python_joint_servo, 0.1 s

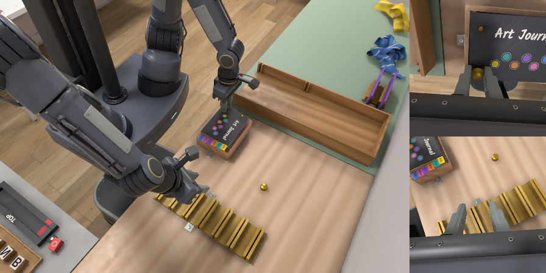R joints 3 18 -10 120 36 37 71, 423 -163 155, 24 56 -79, 92 -39 0, 38. L joints -58 36 -57 131 19 31 166, 326 168 90, 0 0 -100, -5 -100 0, 20. Torso joints 495. Base. Camera 626 -473 849, -31 51 -80, 85 52 0
right.servo_j([0.045, 0.312, -0.168, 2.092, 0.626, 0.641, 1.238])
right.gripper.move(0.038)
left.servo_j([-1.009, 0.629, -1.002, 2.285, 0.332, 0.545, 2.897])
left.gripper.move(0.020)
torso.move(0.495)
base.move(0.000, 0.000, 0.000)

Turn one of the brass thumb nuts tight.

right.servo_j([0.044, 0.312, -0.168, 2.091, 0.625, 0.641, 1.239])
left.servo_j([-0.964, 0.602, -0.949, 2.278, 0.257, 0.544, 2.572])
left.gripper.move(0.000)
